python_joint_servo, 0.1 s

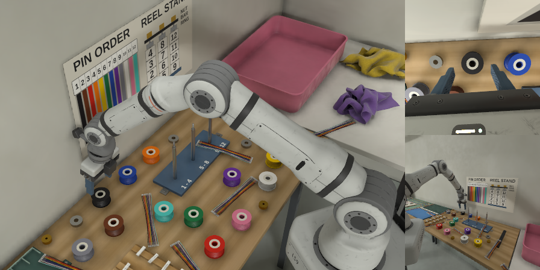R joints 45 57 75 -2 37 9, 554 -496 867, 12 -15 -98, -78 -62 0, 70. Torso joints 549. Base. Camera 627 495 1896, -27 -70 -66, -93 36 1
arm.servo_j([0.781, 0.994, 1.308, -0.038, 0.647, 0.149])
arm.gripper.move(0.070)
torso.move(0.549)
base.move(0.000, 0.000, 0.000)

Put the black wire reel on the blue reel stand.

arm.servo_j([0.781, 1.031, 1.285, -0.056, 0.624, 0.199])
